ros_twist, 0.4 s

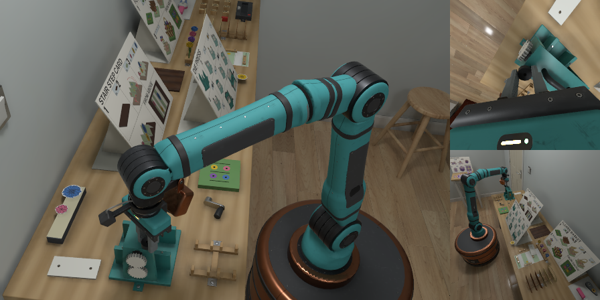R 721 152 962, 0 0 -100, 47 -88 0, 27. Camera 801 752 1783, -28 -69 -66, -95 30 9

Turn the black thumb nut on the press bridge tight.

twist: {linear: {x: 0.000, y: 0.000, z: 0.000}, angular: {x: 0.00, y: 0.00, z: 0.00}}
gripper: {position: 0.042}
